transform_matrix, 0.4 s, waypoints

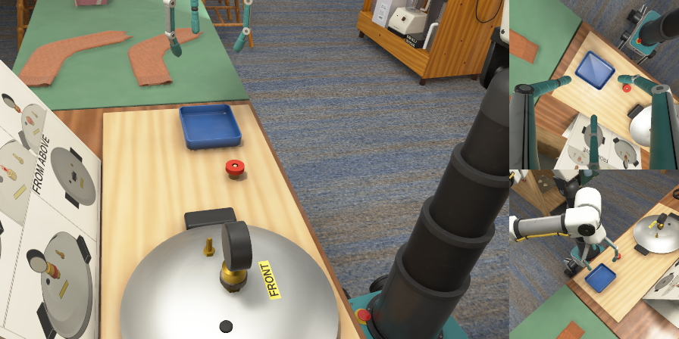R 463 -290 1071, 0 0 -100, 0 100 0, 106, tips 0 -58 200, 52 30 200, -52 30 200. Camera 659 434 1380, -32 -72 -62, -94 34 8
matrix: -1.000 0.001 -0.002 0.463 0.001 1.000 -0.002 -0.290 0.002 -0.002 -1.000 1.071; gripper: 0.106; thumb: 0.000 -0.058 0.200; index: 0.052 0.030 0.200; middle: -0.052 0.030 0.200

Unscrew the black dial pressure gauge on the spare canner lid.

matrix: -1.000 -0.008 -0.004 0.482 -0.008 1.000 -0.001 -0.177 0.004 -0.001 -1.000 1.071; gripper: 0.071; thumb: 0.000 -0.039 0.198; index: 0.031 0.017 0.198; middle: -0.031 0.017 0.198
